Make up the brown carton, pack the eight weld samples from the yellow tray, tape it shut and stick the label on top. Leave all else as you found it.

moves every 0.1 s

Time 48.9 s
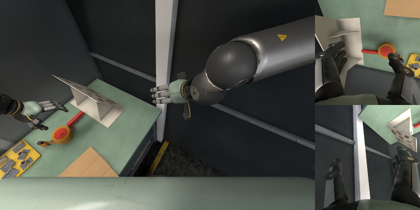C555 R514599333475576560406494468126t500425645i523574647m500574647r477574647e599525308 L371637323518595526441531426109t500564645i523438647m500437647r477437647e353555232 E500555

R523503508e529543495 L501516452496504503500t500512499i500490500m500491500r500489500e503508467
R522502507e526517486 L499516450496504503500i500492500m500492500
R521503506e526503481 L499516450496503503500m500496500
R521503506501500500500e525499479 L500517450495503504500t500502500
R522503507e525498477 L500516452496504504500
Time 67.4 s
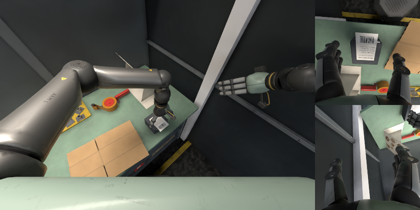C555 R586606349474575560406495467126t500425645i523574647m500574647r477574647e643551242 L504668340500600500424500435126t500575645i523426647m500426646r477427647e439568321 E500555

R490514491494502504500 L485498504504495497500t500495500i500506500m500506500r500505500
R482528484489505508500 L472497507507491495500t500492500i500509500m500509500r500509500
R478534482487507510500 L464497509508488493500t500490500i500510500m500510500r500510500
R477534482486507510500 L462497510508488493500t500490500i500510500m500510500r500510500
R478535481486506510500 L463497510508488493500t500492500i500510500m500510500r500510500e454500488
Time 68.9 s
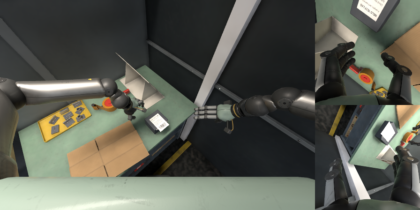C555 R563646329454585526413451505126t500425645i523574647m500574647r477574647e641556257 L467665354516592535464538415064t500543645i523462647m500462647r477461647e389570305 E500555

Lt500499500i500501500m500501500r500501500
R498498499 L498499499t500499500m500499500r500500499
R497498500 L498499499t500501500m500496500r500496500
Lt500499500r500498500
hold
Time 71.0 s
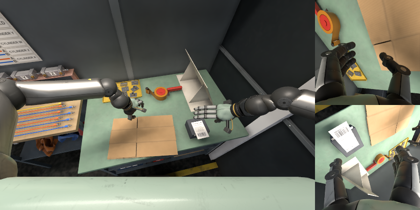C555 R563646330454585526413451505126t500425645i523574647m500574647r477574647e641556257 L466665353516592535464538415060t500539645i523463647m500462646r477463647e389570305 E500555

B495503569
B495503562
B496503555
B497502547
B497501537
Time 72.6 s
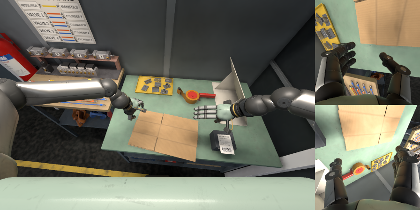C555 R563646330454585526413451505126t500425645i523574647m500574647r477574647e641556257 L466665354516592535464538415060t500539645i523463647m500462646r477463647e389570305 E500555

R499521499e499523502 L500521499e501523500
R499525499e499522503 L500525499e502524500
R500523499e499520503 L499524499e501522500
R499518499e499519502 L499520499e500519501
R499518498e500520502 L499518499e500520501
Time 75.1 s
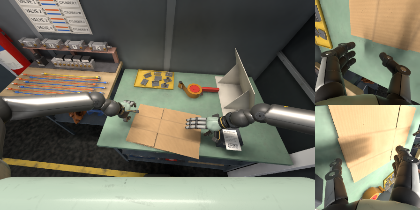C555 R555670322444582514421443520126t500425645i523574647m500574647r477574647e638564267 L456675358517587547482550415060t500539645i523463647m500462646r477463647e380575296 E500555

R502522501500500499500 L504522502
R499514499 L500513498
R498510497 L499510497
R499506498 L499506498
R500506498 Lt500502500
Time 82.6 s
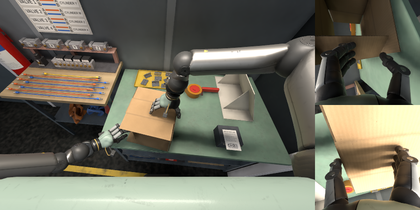C555 R509642335486599504404485524126t500424645i523572647m500572647r477572647e588549318 L456669321571537560472593476060t500540645i523464646m500462646r477463647e361581259 E500555

Rm500498501r500499501 L536507505500482500500i500497500e520537514
Rm500498501 L532507510500482500500e524538515
Ri500497501 L527505514500482501500i500497501
Rm500498501 L524503515499482501500i500499501
Rm500498501r500499500 L521500518499482501500i500501500r500496501
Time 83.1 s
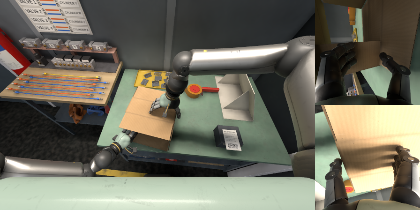C555 R509642335486599504404485525126t500424645i523574646m500574647r477573647e588549318 L469672326548537580481593468060t500540645i523461647m500462646r477466646e373600264 E500555

Rm500498501 L518499522500482500500i500501500r500495502
L514499525500482500500r500493502
Ri500496502r500498501 L508498522499484500500r500492502
L495491502497493498500r500492501e501501501
L483484480496503494500r500492501e473477494
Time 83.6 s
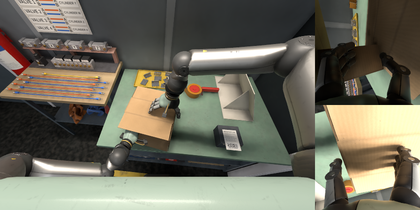C555 R508642335486599504404485525126t500424645i523577646m500576646r477576646e586549318 L470669332530539587491592462060t500540645i523462647m500462646r477463647e383612265 E500555

Ri500493503m500495502r500496502 L474484471495508492500
Rm500494502r500495502 L471487473495510492500
Ri500492503 L469492480495511491500
Rm500494502r500495502 L470496486494510491500r500502500
Ri500492503m500494502 L481499492496507494500r500504499
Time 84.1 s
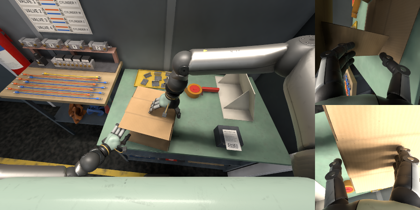C555 R508641335486599504404486525126t500424645i523575646m500575646r477575646e587549318 L456665321550540577498589455060t500540645i523462647m500462646r477459647e364590257 E500555

L494499497
hold
Rr500496502
Rm500495502 Lr500501500
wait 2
L501500500
Rr500496501
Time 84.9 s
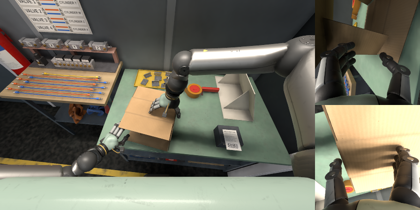C555 R508641335486599504404485525126t500424645i523574647m500574646r477574647e587549318 L456665320552540576498589454060t500540645i523462647m500462646r477462647e363587256 E500555

L501499500
Rm500495503
Ri500493503
R512500497499502499500t500504500i500494501m500494501r500496500 L494500502498502499500
R527490496500507505500t500507500i500492500m500492500r500493500 L483500507497507496500
R537483497501511509500t500510500i500491499m500491499r500491500e555497473 L477499511496510494500
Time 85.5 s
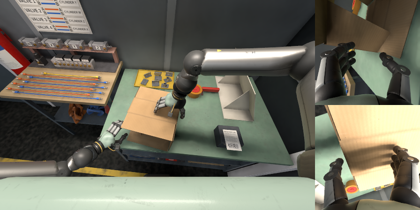C555 R516639334480598505407480532120t500430645i523567647m500567648r477568647e596549314 L451665322558540571498588452060t500540645i523462647m500462646r477462647e361583255 E500555

R537481498501512512500t500510500i500492499m500491499r500491500e555498466 L479499511495509493500
R533487497501512513500t500509499i500491499m500491499r500490499e553505462 L482499510496508494500
R527496497502512513500t500508500i500490500m500490500r500490500e547511462 L487500510497507495500
R523503497502512514500t500507500i500490500m500490500r500489500 L492500511497506496500
R521506497502511514500t500507500i500489500m500489500r500489500 L496500511497505497500
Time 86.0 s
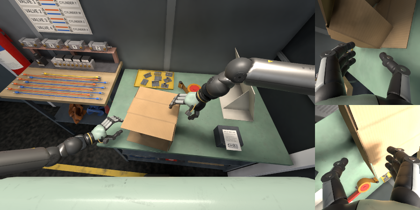C555 R530635333459590515425457550093t500442646i523552647m500552647r477552647e623553293 L444665329571538559500584446060t500540645i523462647m500462646r477462647e358576255 E500555

R521508497502511514500t500507500i500489500m500489500r500488500 L497500511497505497500
R520508496502511514500t500508499i500488500m500489500r500489500 L498500510498504497500
R520509496503512515500t500508499i500495500m500495500r500495500 L498499510498504496500
R520509496503512515500t500509500i500495500m500495500r500495500 L497499510498505496500
R520509496502512514500t500510500i500496500m500496500r500496500 L497500511498505497500
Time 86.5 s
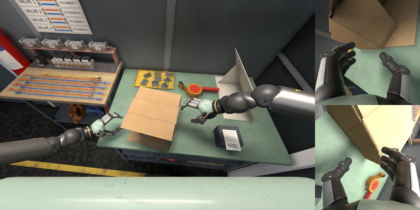C555 R540640332442576530451438562071t500452645i523541647m500541647r477540647e637559269 L442665335578536551501582442060t500540645i523462647m500462646r477462647e359577259 E500555

R518510497502511514500t500505500i500499500m500500499r500499500 L498500511497504497500
R513513496503511514500t500507499i500495499m500495499r500495499 L499500512497504497500
R508516495503512515500t500501500i500499500m500499500r500499500 L501500514498504496500
R503519494503512515500t500503500i500499500r500499500 L503500515497505496500
R499521495503511514500t500508499i500496500m500496500r500497500 L505500515497505496500
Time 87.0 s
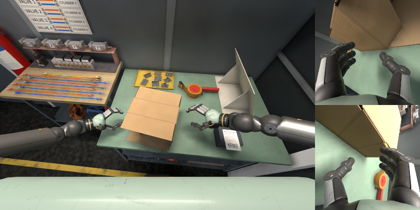C555 R544648331432557546483427566062t500458645i523538646m500538647r477538646e641563256 L443665342584533542501578438060t500540645i523462647m500462646r477462647e362580264 E500555

R497523494502511514500t500520497i500490499m500490499r500490499 L506500517498505496500e510507519
R496523494502512515500t500501500i500501500m500501500r500501500 L507500517498505497500
R495523494503512515500 L507499517497505497500
R495523494503512514500m500505501e488531512 L506500516497505496500
R495523494503512514500m500502500e486534512 L506500516497505496500
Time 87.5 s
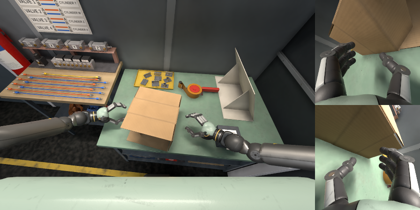C555 R542660329432537563518425563058t500462645i523537646m500537647r477537646e638576259 L446665351590528532501575434060t500540645i523462647m500462646r477462647e368584274 E500555

R495522495503512514500r500501500e483538509 L506500516497504496500
R496518495502510511500 L505500512498503497500
L503500505
hold
R500499499501500500500
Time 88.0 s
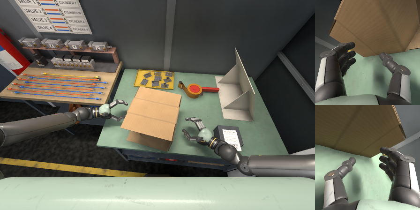C555 R541666327435527571534426559059t500461645i523538646m500537647r477538646e633588261 L448665355592526528501573432060t500540645i523462647m500462646r477462647e372587279 E500555

hold
hold
R488499505500500501500 L505499497501501500500
R478499509 L510499494501501501500
R483499506 L508499495
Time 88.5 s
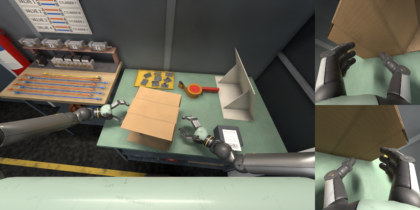C555 R535666330434526571534427559059t500461645i523538646m500537647r477538646e630590263 L451665354592526528499574432060t500540645i523462647m500462646r477462647e372587279 E500555

hold
R499499499
hold
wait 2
R501500499
hold
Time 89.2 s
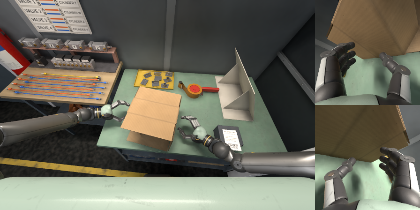C555 R535666330434526571534427559059t500461645i523538646m500537647r477538646e630591263 L451665354592526528499574432060t500540645i523462647m500462646r477462647e372586278 E500555

R501500499
hold
hold
R491499501 L509500496
R483499504 L516500493
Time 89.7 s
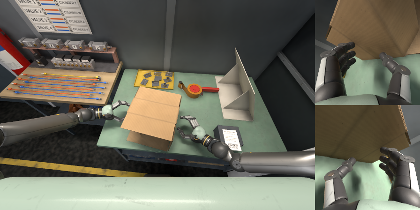C555 R532666331434526571534427559059t500461645i523538646m500537647r477538646e629592264 L453665353592526528499574432060t500540645i523462647m500462646r477462647e372587279 E500555

R484499504 L515499494
R490499502 L510499496
R492496500500500500500 L510497496
R493492500499500501500t500498501i500498500 L510492496498500498500t500501500
R493482501494499504500t500497501i500497500e506486505 L509481497492501499500
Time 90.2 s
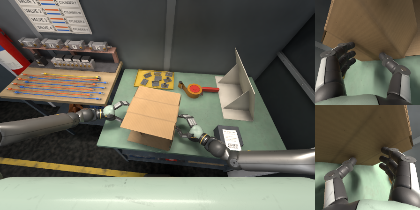C555 R530665331435528570534428560057t500463644i523540646m500537647r477538646e628592265 L455664352592529528498572431058t500538645i523462647m500462646r477462647e371586278 E500555

R493471501488497506500i500496500 L509472497486502500500t500502500
R494467503484496507500t500496501 L509468497483501500500
R495470504484496508500i500495500 L509471496482500500500t500503501
R495474506484496508500t500495502i500495501 L509474496482500500500t500503501i500501500e498483507
R495479506484495508500i500495501 L509479496482499500500
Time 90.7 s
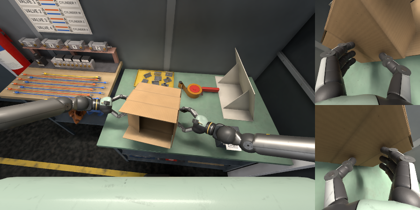C555 R531651333427539556535452580058t500462645i523538647m500537646r477538646e636577264 L455650352591539516495548412058t500538644i523462647m500462646r477462647e367574279 E500555

R495482508484495508500 L509483497482499500500t500504501
R495484508483495508500t500495501i500496500 L510485496482498500500
R495484509483495508500 L510486496482497499500
R495486508484496507500 L510488496482497499500
R495488509483496507500 L510489496482497499500t500504502
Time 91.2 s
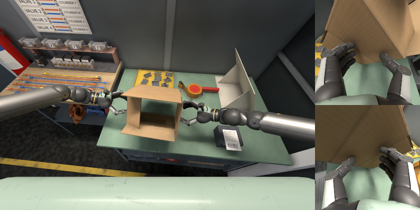C555 R532645337418545535531483594059t500461645i523537647m500537646r477538646e637570266 L455644351589545505497517401059t500539644i523463647m500462646r477462647e367569282 E500555

R495490509483495507500e493496519 L510491496482496499500
R495492510483495507500i500498499 L510493496482495498500
R494494509484496506500i500499499 L510495497482495498500
R493496508484497505500 L510497496482495498500
R494497508483497505500 L510498496482494498500t500501501
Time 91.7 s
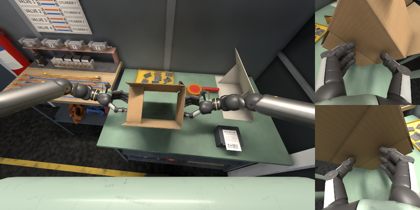C555 R533643342411544513522516596059t500461645i523536646m500537646r477538646e634568274 L456642349590543495503483401061t500541645i523463647m500462646r477462647e369569285 E500555

R493499507483497505500 L510500496482494498500
R493501507483498505500i500500501 L510502497482494498500t500500501
R493502506483498504500 L510503497483495498500
R493504505483499504500i500501501 L510505496483495498500t500500501e508509507
R493508504483499504500i500501500 L510510497483495498500t500500501e510511508
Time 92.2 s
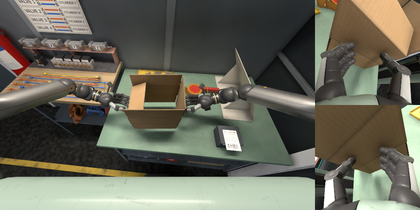C556 R534645346407537494514548587058t500462645i523536647m500537646r477538646e627572284 L457644348592537488508452413060t500540645i523463647m500462646r477462647e373572288 E500555

R492514502483499503500t500495501 L510514497483495498500t500499501e512517508
R492518501482500502500i500501500e479522516 L509518497482495498500e515523508
R492519499483501502500t500494501e479525513 L509519498483496498500e518522508
R492515498490501501500i500501500e484519508 L509516498490497499500e514519506
R493510497497501500500i500502500 L507510498t500501500e508512502
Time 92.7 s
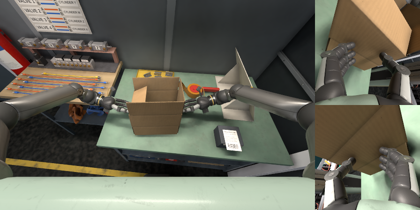C556 R535653347406531485511569572058t500462645i523537646m500537646r477538646e618580291 L458652347594529483508431428060t500540645i523463647m500462646r477462647e380580292 E500555

R501504497 L498505498
R510501497t500494500e499503499 L489501499500498502500
R512500498t500497500 L488500499t500499500
Rt500502499i500500501
Rt500504499i500499500
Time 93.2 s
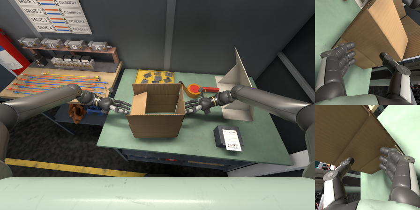C555 R538654346406531485511569572062t500457645i523539647m500537646r477538646e618582291 L454654347594531484511431428060t500540645i523463647m500462646r477462647e379581292 E500555

Rt500504500i500499500
R501499499501499500500 L500499499501501500500
R502496499504494499500 L498497499505506501500
R503492500509488497500e486487521 L497495499509511503500
R504489501511485496500 L496494499511514504500
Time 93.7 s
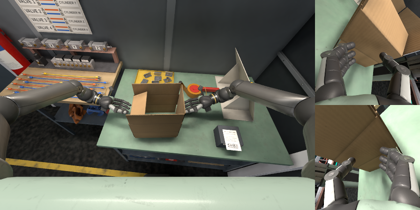C555 R539652347409535478505562579059t500461645i523538647m500537646r477538646e615578295 L453652347591535477504438421060t500540645i523463647m500462646r477462647e381577295 E500555

R505490500511485496500 L496494498511515504500
R505489499511485496500 L496493498511515504500
R505489498512485497500 L497493497511515504500
R505490498511485497500 L497493497511514504500
R504490498511485496500 L496494498511514504500
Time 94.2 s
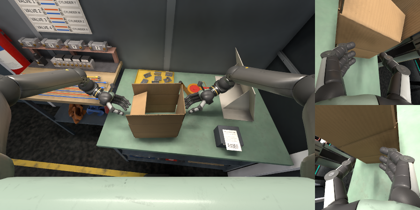C556 R542647346420547462484544588059t500461645i523538647m500537646r477538646e609566304 L451650346580547463485456411060t500540645i523463647m500462646r477462647e388565304 E500555

R504490499511485496500 L496494498511514504500
R504490499511485496500 L497494498511514504500
R504490499511485496500 L497494498511515504500
R504490498511485496500 L497494497511515504500
R504490498511485497500 L497493497511514504500
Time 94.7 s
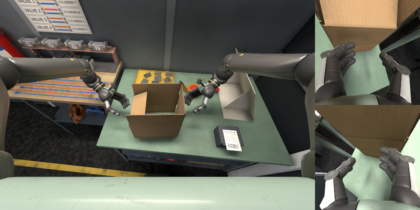C556 R545643346436561454462527588059t500461645i523538647m500537646r477538646e602552310 L449647345565561455463473411060t500540645i523463647m500462646r477462647e394554310 E500555

R504489498511485497500 L497493497511514504500
R504490498511486496500 L496494497510514503500e513486508
R504490498511486496500e488485505 L497494497511514503500e510489505
R504490498511485496500e489490504 L497494497511514504500e509487505
R504490497511485496500e492491503 L497494496511514504500e507488502
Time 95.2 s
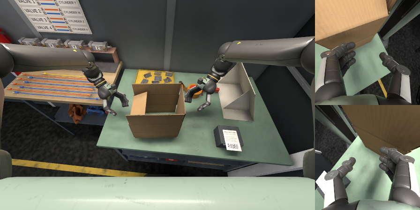C556 R548638346453575453440512579059t500461645i523538647m500537646r477538646e598542312 L447645344548575454442488420060t500540645i523463647m500462646r477462647e397545311 E500555

R504490497511485496500e494490502 L497493497511515504500e507491502
R504490497511485497500e494491501 L498494497511515504500e505492502
R502489499511485497500e496488500 L500495498511514504500e503494501
R501490498511485496500e496486499 L500497498511514504500e502498501
R499490498511486496500e497489499 L501498498511515504500e501501501
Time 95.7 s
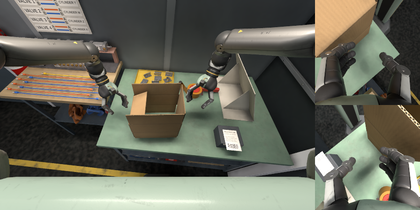C556 R550633345471587459420502561059t500461645i523538647m500537646r477538646e598535311 L446643344530587461422498437060t500540645i523463647m500462646r477462647e397540311 E500555

R498489499511486496500e499490499 L502498498511515504500e501502500
R499489499511485496500 L503498499511514504500
R498489499512485497500 L503498499511514504500
R498489498512485497500 L503498499511515504500
R499490498511486496500 L503498498511515504500
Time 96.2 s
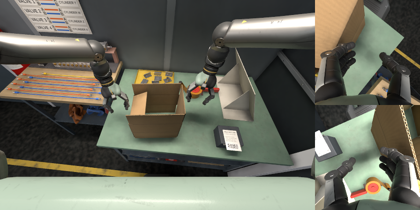C556 R549628346486595473407497536059t500461645i523538647m500537646r477538646e599528308 L447643344514595473408503461060t500540645i523463647m500462646r477462647e396538310 E500555

R498490499511486496500 L503498499511514503500
R498490499511485497500 L502499499511514503500
R498489499511486497500 L501499498511515504500
R499489498511486497500 L502498498512515504500
R499490498512485497500e500485493 L503499499512514504500
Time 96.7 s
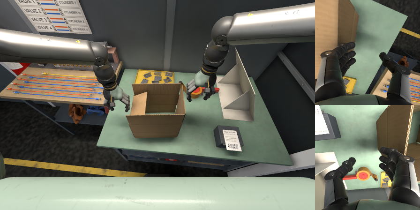C556 R549623346497600492400498509059t500461645i523538647m500537646r477538646e600521305 L448643344503600492401502488060t500540645i523463647m500462646r477462647e396533309 E500555

R499491498511487497500e499487494 L502499499510513503500
R499493498506492498500 L501499498506508502500
R499497499502497499500 L501499499
hold
L500499500500500500500
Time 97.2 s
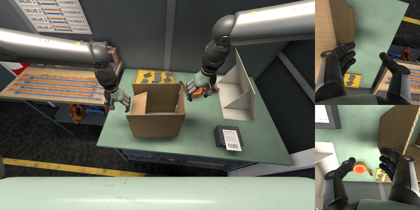C556 R548621346500600500400500498059t500461645i523538647m500537646r477538646e600516303 L448642345500600500400500498060t500540645i523463647m500462646r477462647e396531309 E500555

R499500499 L501499499
R490500497 L508499499
R481501497 L514499499500501500500
R476501498 L510500499
R474500498 Li500498500
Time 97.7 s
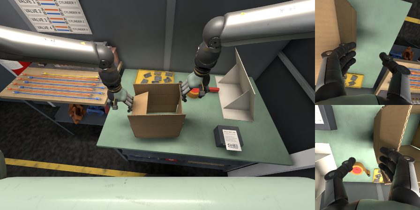C555 R540622346500600500400500499058t500461645i523538647m500537646r477535646e596517306 L452642345500600500400500499058t500540645i523465647m500464646r477463647e398532310 E500555

R472504498
R472510499r500503500 Li500496500m500498501
R476515499m500502500r500504500 L501500499
R481519498e482511512 Li500495500m500498501
R486522499i500501500r500505500e486511510 Lm500498500
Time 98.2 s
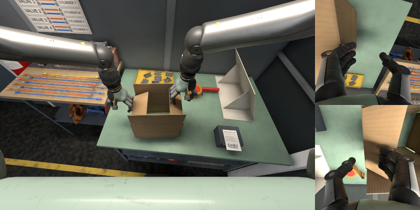C555 R528629346500600500400500499058t500461645i523537646m500536646r477536646e586521312 L452642345500600500400500499059t500540645i523464647m500463647r477463647e398532310 E500555

R491523499m500503501r500505501 L501497499i500495500
R496519498r500505501 L499480499e499488496
R500514498500500500500i500501500m500503501 L501464499e499479493
L520463499i500501500m500501500e512480500
R502504499 L539474500i500502500e528487510
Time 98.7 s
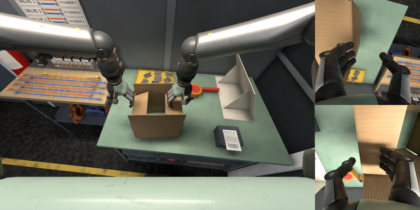C555 R527635346500600500400500499060t500461645i523538646m500538647r477539647e584525315 L457629345500600500400500499061t500540645i523460647m500461647r477463647e400525309 E500555

Rm500501500 L536495500e529498514
L524512500500500500500e522509513
R501505499 L514522500i500501500e515514511
R501509499m500499500 L508524500
R502516499r500500501 L502523499
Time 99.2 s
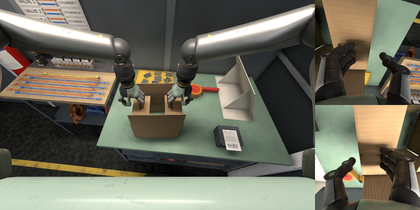C555 R526638346499600500400499499061t500461645i523538646m500540647r477540647e584526315 L468637345500600500400500499059t500540645i523462647m500463647r477463647e410528315 E500555

R504522499m500498500 L499523499
R508523499r500499500 L494522499
R511522499r500498499 L490521499
R514518499 L487518498
R516515499i500499501 L484515498
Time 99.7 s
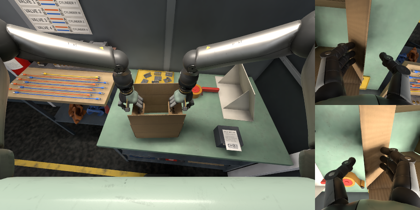C555 R531648346499600499400499498060t500461645i523539646m500539647r477539647e585533316 L464648345501600500400501499060t500540645i523462647m500462647r477462646e408535316 E500555

R517512499r500499500 L483512498
R517509500e512513498 L484509498
R513505500m500498500r500498500e511511498 L487505498
R511503499i500497500 L490503498
Ri500496500m500497500r500499500 Li500502500r500504500
